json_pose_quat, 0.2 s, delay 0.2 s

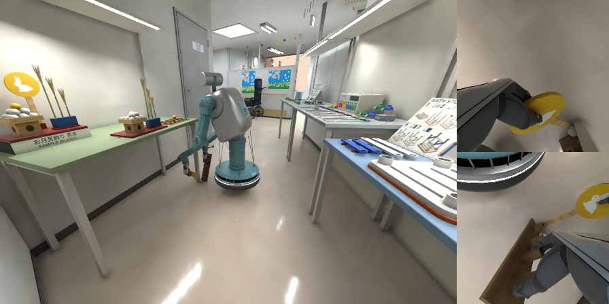R 415 -136 254, 19 -69 -70, 0 72 -70, 75, tips 15 2 125, 21 93 127, 3 91 127. L 449 186 219, -3 -69 -72, 15 -72 68, 4, tips 14 -38 125, 21 -56 125, 3 -57 125. Base. Camera -451 1457 1036, 33 -87 -37, -94 -34 -1
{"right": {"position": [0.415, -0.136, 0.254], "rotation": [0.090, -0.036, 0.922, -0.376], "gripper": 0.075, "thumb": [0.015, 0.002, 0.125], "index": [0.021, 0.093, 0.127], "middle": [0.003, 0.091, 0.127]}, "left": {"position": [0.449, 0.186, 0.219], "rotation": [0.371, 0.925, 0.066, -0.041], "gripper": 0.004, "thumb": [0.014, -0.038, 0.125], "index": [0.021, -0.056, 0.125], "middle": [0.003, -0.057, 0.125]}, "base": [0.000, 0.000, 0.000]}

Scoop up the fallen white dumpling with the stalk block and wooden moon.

{"right": {"position": [0.414, -0.135, 0.252], "rotation": [0.093, -0.034, 0.924, -0.369], "gripper": 0.060, "thumb": [0.016, 0.030, 0.124], "index": [0.019, 0.079, 0.127], "middle": [0.005, 0.075, 0.125]}, "left": {"position": [0.448, 0.187, 0.221], "rotation": [0.376, 0.924, 0.063, -0.037], "gripper": 0.000, "thumb": [0.014, -0.058, 0.117], "index": [0.020, -0.044, 0.120], "middle": [0.004, -0.049, 0.122]}}
